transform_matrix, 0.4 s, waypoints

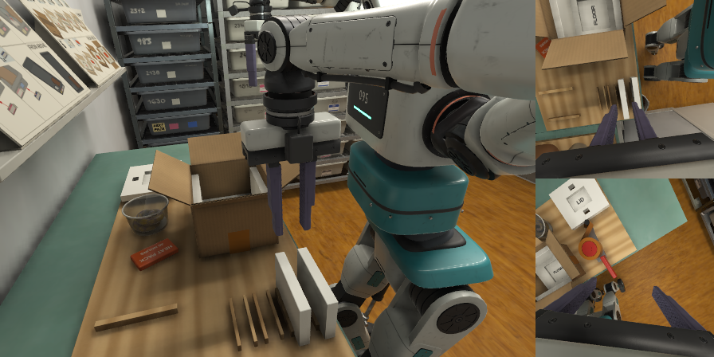R 329 -390 328, 0 0 -100, -50 -87 0, 128. L 337 232 205, -1 -1 -100, -99 -16 1, 34. Base. Camera 401 632 488, -7 -89 -45, -100 9 -3
right matrix: 0.865 -0.501 0.000 0.329 -0.501 -0.865 -0.001 -0.390 0.000 0.000 -1.000 0.328; gripper: 0.128
left matrix: 0.164 -0.986 -0.012 0.337 -0.987 -0.163 -0.006 0.232 0.004 0.013 -1.000 0.205; gripper: 0.034
base: 0.000 0.000 0.000

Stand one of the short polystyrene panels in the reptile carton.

right matrix: 0.865 -0.501 0.000 0.329 -0.501 -0.865 -0.002 -0.391 0.001 0.002 -1.000 0.328
left matrix: 0.162 -0.987 -0.006 0.334 -0.987 -0.162 0.005 0.249 -0.006 0.005 -1.000 0.185
